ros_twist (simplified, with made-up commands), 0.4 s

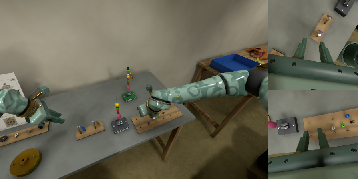R 486 -159 965, 44 12 -89, 23 -97 -1, 24. L 513 245 1006, 23 -40 -89, -86 -50 0, 35. Base. Camera 123 -19 1464, 73 -17 -66, -22 -97 0

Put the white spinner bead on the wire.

right_twist: {linear: {x: 0.042, y: -0.141, z: -0.094}, angular: {x: 0.00, y: 0.01, z: -0.15}}
right_gripper: {position: 0.024}
left_twist: {linear: {x: 0.000, y: 0.000, z: 0.000}, angular: {x: 0.00, y: 0.00, z: 0.00}}
left_gripper: {position: 0.034}
cmd_vel: {linear: {x: 0.000, y: 0.000}, angular: {z: 0.000}}
